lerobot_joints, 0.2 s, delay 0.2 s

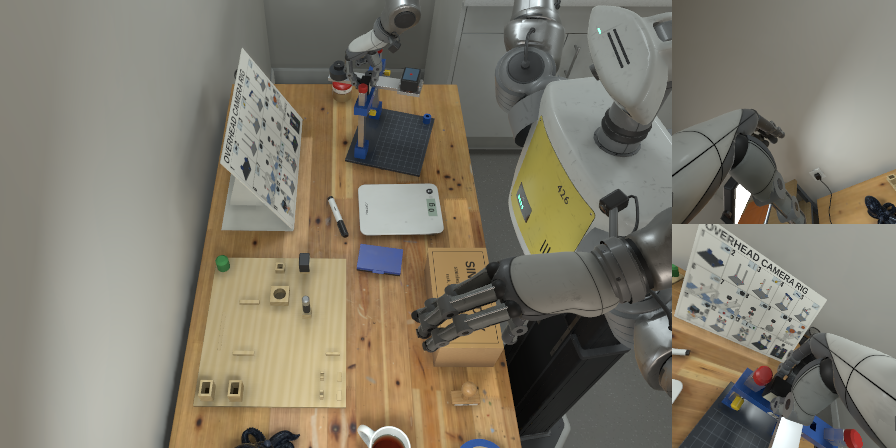R joints 71 131 -110 112 -90 26 -158, 313 -617 245, -13 5 -99, 91 -40 -14, 20, tips 15 30 134, 27 66 136, 7 67 136, -11 46 60. L joints 62 107 4 133 -87 87 -122, 384 287 659, 49 3 -87, -87 -1 -49, 104, tips 9 10 133, 25 -112 135, 6 -113 135, -11 -113 131. Torso joints 924. Base. Camera 571 541 1229, -9 -58 -81, -99 16 0
{"right_j1.pos": 71.2, "right_j2.pos": 130.6, "right_j3.pos": -110.4, "right_j4.pos": 112.4, "right_j5.pos": -90.0, "right_j6.pos": 26.1, "right_j7.pos": -158.3, "right_grip.pos": 20, "right_thumb_x.pos": 15.2, "right_thumb_y.pos": 30.0, "right_thumb_z.pos": 133.9, "right_index_x.pos": 26.6, "right_index_y.pos": 66.3, "right_index_z.pos": 135.8, "right_middle_x.pos": 6.5, "right_middle_y.pos": 66.5, "right_middle_z.pos": 135.7, "right_ring_x.pos": -11.1, "right_ring_y.pos": 46.2, "right_ring_z.pos": 59.9, "left_j1.pos": 62.2, "left_j2.pos": 106.6, "left_j3.pos": 4.4, "left_j4.pos": 132.6, "left_j5.pos": -86.9, "left_j6.pos": 87.0, "left_j7.pos": -122.3, "left_grip.pos": 100, "left_thumb_x.pos": 8.8, "left_thumb_y.pos": 10.0, "left_thumb_z.pos": 133.1, "left_index_x.pos": 24.9, "left_index_y.pos": -112.4, "left_index_z.pos": 134.9, "left_middle_x.pos": 6.5, "left_middle_y.pos": -112.6, "left_middle_z.pos": 135.3, "left_ring_x.pos": -11.3, "left_ring_y.pos": -113.2, "left_ring_z.pos": 131.3, "t1.pos": 924.0, "forward.pos": 0.0, "left.pos": 0.0, "turn_left.pos": 0.0}

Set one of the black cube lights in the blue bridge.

{"right_j1.pos": 70.6, "right_j2.pos": 129.4, "right_j3.pos": -111.4, "right_j4.pos": 112.0, "right_j5.pos": -91.5, "right_j6.pos": 24.4, "right_j7.pos": -156.6, "right_grip.pos": 5, "right_thumb_x.pos": 13.2, "right_thumb_y.pos": 60.0, "right_thumb_z.pos": 122.9, "right_index_x.pos": 23.7, "right_index_y.pos": 50.9, "right_index_z.pos": 130.4, "right_middle_x.pos": 5.7, "right_middle_y.pos": 50.7, "right_middle_z.pos": 128.5, "right_ring_x.pos": -11.1, "right_ring_y.pos": 46.2, "right_ring_z.pos": 59.8, "left_j1.pos": 62.2, "left_j2.pos": 106.6, "left_j3.pos": 4.4, "left_j4.pos": 132.6, "left_j5.pos": -86.9, "left_j6.pos": 86.9, "left_j7.pos": -122.3, "left_grip.pos": 100, "left_thumb_x.pos": 8.8, "left_thumb_y.pos": 10.0, "left_thumb_z.pos": 133.1, "left_index_x.pos": 24.9, "left_index_y.pos": -112.4, "left_index_z.pos": 134.9, "left_middle_x.pos": 6.5, "left_middle_y.pos": -112.6, "left_middle_z.pos": 135.3, "left_ring_x.pos": -11.3, "left_ring_y.pos": -113.2, "left_ring_z.pos": 131.3, "t1.pos": 924.0, "forward.pos": 0.0, "left.pos": 0.0, "turn_left.pos": 0.0}
